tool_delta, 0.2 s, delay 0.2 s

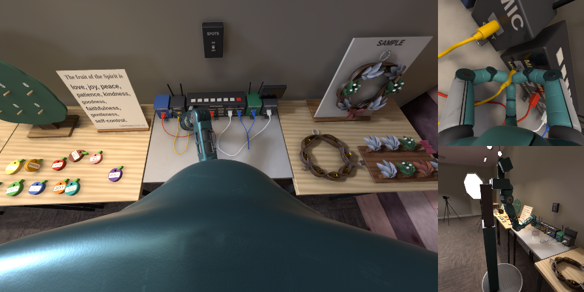R -138 666 496, -3 69 72, 86 -35 37, 11, tips 0 -15 136, 9 5 136, -13 8 136. Base. Head 1 64. Camera 717, 0 90 44, 100 0 0

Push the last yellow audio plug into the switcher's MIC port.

R504503503498503500489t500510492i496498497m513489488 B500500500
